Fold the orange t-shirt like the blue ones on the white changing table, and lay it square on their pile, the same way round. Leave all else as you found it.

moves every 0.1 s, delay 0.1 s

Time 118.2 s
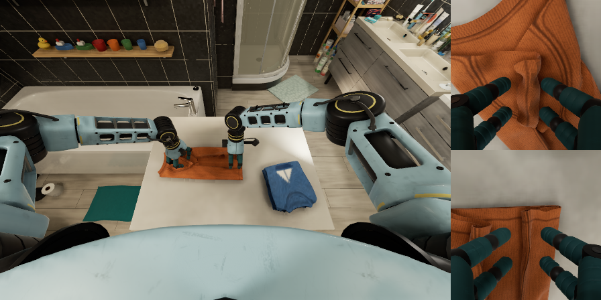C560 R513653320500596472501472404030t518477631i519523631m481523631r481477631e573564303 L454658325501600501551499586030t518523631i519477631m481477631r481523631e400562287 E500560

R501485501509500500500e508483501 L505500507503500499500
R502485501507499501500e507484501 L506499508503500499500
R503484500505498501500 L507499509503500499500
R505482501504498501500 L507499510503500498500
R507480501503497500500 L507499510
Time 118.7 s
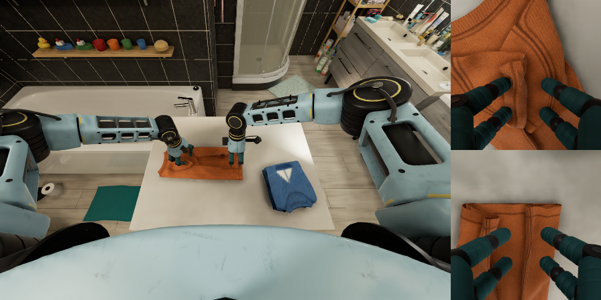C560 R514646321500598482503482402030t518477631i519523631m481523631r481477631e577556303 L456657329503600505551494586030t518523631i519477631m481477631r481523631e401562288 E500560

R510479501503497500500 L507499509502500498500
R511478501503497500500 L507499509502500499500
R513477501503497500500 L506499508502500499500
R514476501503497500500 L506499508
R516475501503497500500 L506499507
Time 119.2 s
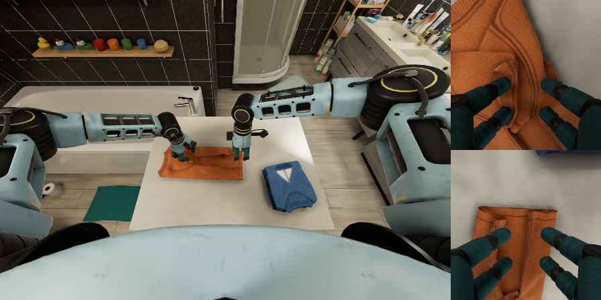C560 R519636322500599487507488401030t518477631i519523631m481523631r481477631e584550302 L459657333505600507551491586030t518523631i519477631m481477631r481523631e403563289 E500560

R516476501503497500500e517483493 L506499508501500500500
R517476501503498500500 L506499508
R516477501503498500500 L505499508
R516478500503497500500 L505499507501500500500
R515479500503497500500 L505499507
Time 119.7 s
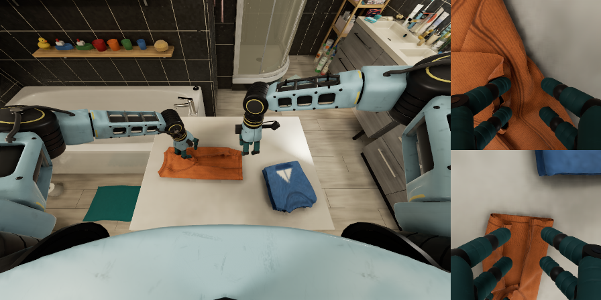C560 R526626323500600493511493401030t518477631i519523631m481523631r481477631e592543298 L461657337505600508551491586030t518523631i519477631m481477631r481523631e406564291 E500560

R514480500503497500500 L505498507501499500500
R513483500503497500500 L505497506
R511485500503497500500 L505492506499498500500
R509488500503497500500 L504488507499497500500
R507491499503497500500 L504483507499497500500
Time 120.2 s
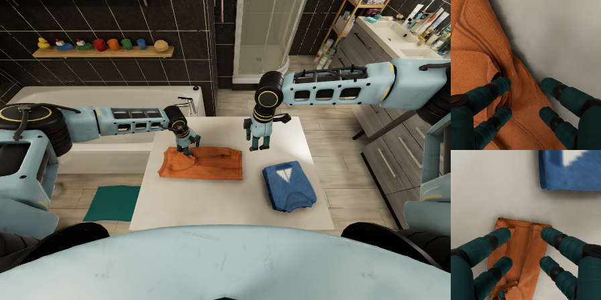C560 R531618324500600498516498401030t518477631i519523631m481523631r481477631e598540294 L463655341505600508549491587030t518523631i519477631m481477631r481523631e409564293 E500560

R505494499503498500500 L504480505499497501500
L503479503498496501500
R501499499501499500500 L501479501498494501500
L500479499498492500500
L499479498498490500500
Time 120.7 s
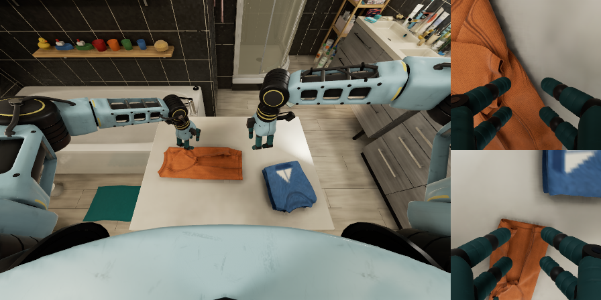C560 R532617324500600501518501402030t518477631i519523631m481523631r481477631e599539293 L464646342504600506542493591030t518523631i519477631m481477631r481523631e409560294 E500560

L498478496498489501500
L497477495498488501500e498487500
L497476494498489501500
L496475494498489500500
L495474493498489501500
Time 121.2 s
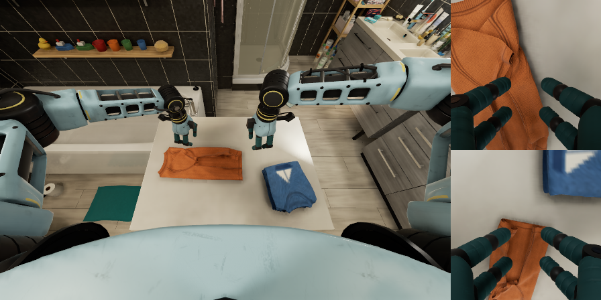C560 R532618324500600501518501402030t518477631i519523631m481523631r481477631e599540293 L463637341502600503526496597030t518523631i519477631m481477631r481523631e406555292 E500560

L494473491498488501500
L494472490498489501500
L493472489498489500500
L493474488498490500500
L493476489498491500500
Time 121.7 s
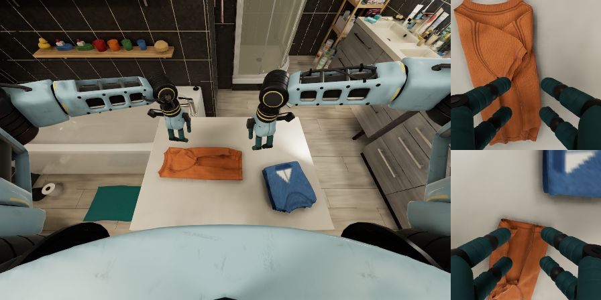C560 R532618324500600501518501402030t518477631i519523631m481523631r481477631e599540293 L460625337501600502509498600030t518523631i519477631m481477631r481523631e401550289 E500560

L493480490499493501500
L494483491499494501500
L496488493499496501500
L498492495499497500500
hold
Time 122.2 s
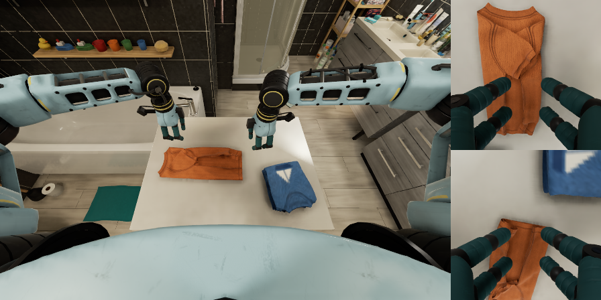C560 R532617324500600501518501402030t518477631i519523631m481523631r481477631e599540293 L458618334500600500500500600030t518523631i519477631m481477631r481523631e398547286 E500560

hold
L500499499
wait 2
R498501499t500488500i500512500m500512500r500488500 L500501498t500512500i500488500m500488500r500512500
R496503499500501500500t500476500i500524500m500524500r500476500 L499503497t500524500i500476500m500476500r500524500
R492508499t500474500i500526500m500526500r500474500 L497507496t500525500i500474500m500474500r500526500
